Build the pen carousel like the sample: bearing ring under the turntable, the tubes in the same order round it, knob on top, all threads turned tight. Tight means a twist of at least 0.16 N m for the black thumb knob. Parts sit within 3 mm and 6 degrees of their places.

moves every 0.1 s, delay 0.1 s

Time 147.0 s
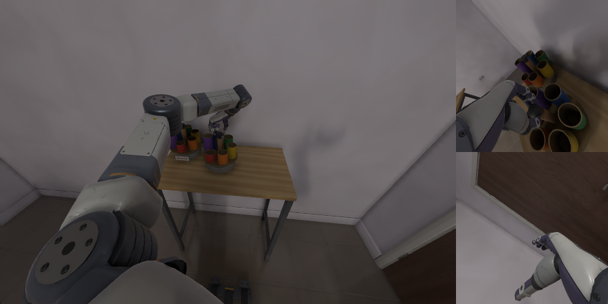C537 R626542279522489597597496477096t515488623i521606624m504606625r487607622l472604602e608614190 L489595418499600500592501460025t515474624i524435626m506434625r490460563l479461557e451543351 E541537

L499500500500553500500t501481495m500507498e449502487
L499500500500553500500t501479494i498510497r500500497l500500498
L499500500499552500500m500508497r500500497l500500498
L499500500499552500500i498511497l500500498
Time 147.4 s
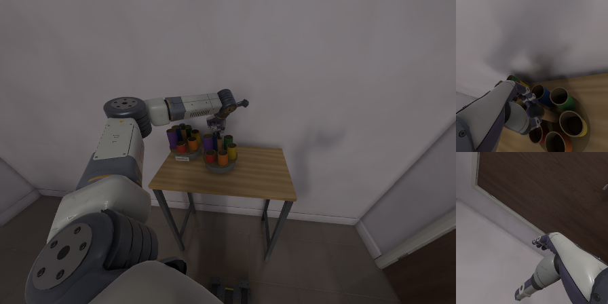C537 R626543279522489597597496477096t515488623i521606624m504606625r487607622l472604602e607614190 L489596418499600501537501407025t516473624i525434626m506434625r490460560l479461554e430544346 E541537

L499500500500552500500r500499498l500499498
L499500500500549499500e479506489
L499500501499545499500
L500500501499542500500t500481495r499499499l500499499
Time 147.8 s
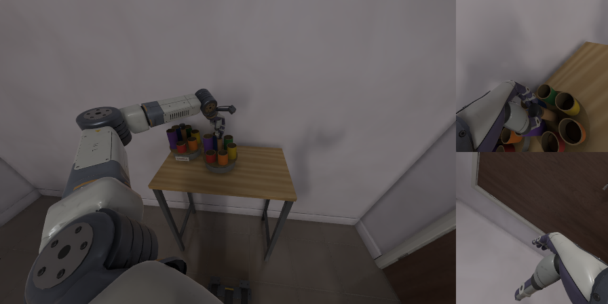C537 R626543279522489597597496477096t515488623i521606624m504606625r487607622l472604602e608614190 L489596417499600501463500407024t516473624i524434626m506433625r491459558l479460552e417548341 E541537

L500500501500540500500
L499500501499540499500
L499500501499543500500r500499499l500499499
L500500501500545500500
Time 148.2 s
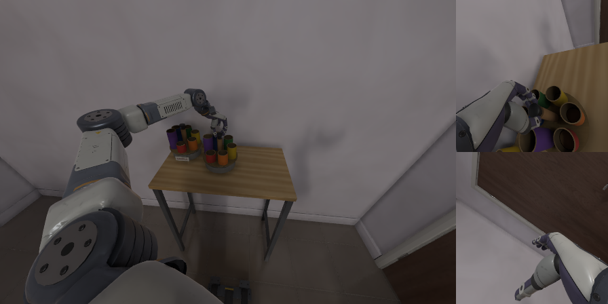C537 R626543279522489597597496477096t515488623i521606624m504606625r487607622l472604602e607614190 L489596418499600500416499445024t515473625i524434626m506433625r490459557l478459551e419550342 E541537

L500500501500544500500
L500500501499542500500
L500500501499538500500
L500500500500524500500
